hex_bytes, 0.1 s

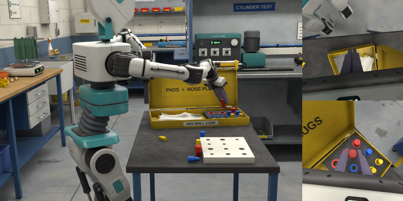R 396 467 2009, 43 82 37, 64 0 -77, 27. L -37 451 1966, 0 100 0, 1 0 100, 3. Base. Camera 576, -1 22 98, 100 3 0

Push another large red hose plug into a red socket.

7F37B986C7F78047F5FFF800800800800800800F34800800800
